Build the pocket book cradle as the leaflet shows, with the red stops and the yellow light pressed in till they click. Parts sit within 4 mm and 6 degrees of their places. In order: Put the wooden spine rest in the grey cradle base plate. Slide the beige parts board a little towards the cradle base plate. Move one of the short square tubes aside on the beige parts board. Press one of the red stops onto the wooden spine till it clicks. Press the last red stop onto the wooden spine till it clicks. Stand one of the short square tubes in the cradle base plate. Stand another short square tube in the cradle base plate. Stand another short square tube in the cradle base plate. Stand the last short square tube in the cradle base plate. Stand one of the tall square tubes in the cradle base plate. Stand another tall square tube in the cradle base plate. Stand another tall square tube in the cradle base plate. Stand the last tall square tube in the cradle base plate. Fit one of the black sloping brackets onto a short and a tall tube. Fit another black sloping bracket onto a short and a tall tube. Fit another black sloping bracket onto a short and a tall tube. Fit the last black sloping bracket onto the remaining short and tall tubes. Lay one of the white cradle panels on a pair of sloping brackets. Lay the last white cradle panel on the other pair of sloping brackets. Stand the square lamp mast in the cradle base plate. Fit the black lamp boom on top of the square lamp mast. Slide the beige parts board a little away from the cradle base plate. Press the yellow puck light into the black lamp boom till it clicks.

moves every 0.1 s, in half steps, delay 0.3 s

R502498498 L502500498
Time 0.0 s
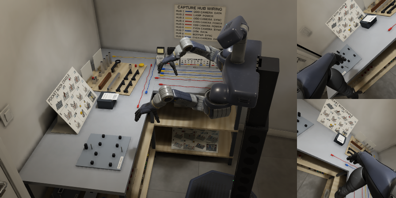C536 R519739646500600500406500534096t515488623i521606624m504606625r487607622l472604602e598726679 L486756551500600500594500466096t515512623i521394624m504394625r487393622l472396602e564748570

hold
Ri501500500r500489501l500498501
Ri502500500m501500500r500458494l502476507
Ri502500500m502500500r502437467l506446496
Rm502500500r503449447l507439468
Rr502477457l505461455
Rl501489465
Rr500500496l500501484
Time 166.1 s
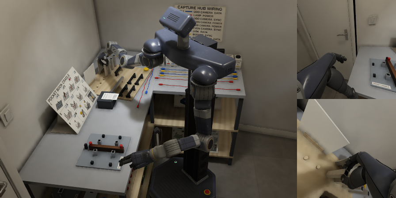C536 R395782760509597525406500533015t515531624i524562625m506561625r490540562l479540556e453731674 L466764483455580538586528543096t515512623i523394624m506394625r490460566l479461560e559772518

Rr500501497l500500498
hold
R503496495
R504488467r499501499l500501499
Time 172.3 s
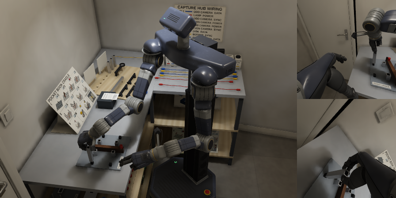C536 R402778521501597526401497514015t514531624i524561625m506561625r490543556l478542551e466746572 L466764482455580539586528543096t515512623i523394624m506394625r490460566l479461560e559772518

R501500504498500500500
R500502502
R498502502498500500500
R500502502t502515496i499492497
R501506504
R501508504
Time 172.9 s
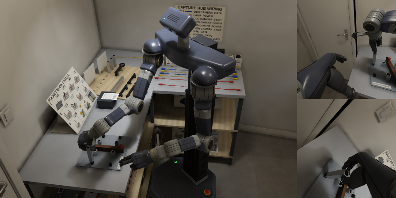C536 R402779521500597525401497514015t514531624i524561625m506561625r490543556l478542551e466746572 L466764482455580539586528543096t515512623i523394624m506394625r490460566l479461560e559772518

R501510504
R503512504
R503516504
R500498502
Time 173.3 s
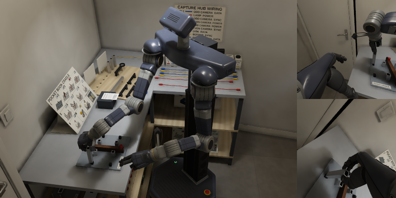C536 R402780521500597524401496514015t515530624i524560625m506560625r490543556l478542551e466746572 L466764482455580539586528543096t515512623i523394624m506394625r490460566l479461560e559772518

hold
hold
hold
hold
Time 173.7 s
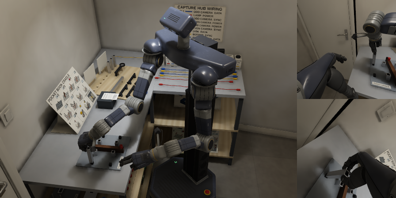C536 R402780521500597525401497514015t515530624i524560625m506560625r490543556l478542551e466746572 L466764482455580539586528543096t515512623i523394624m506394625r490460566l479461560e559772518

hold
R503496504
R501492504
hold
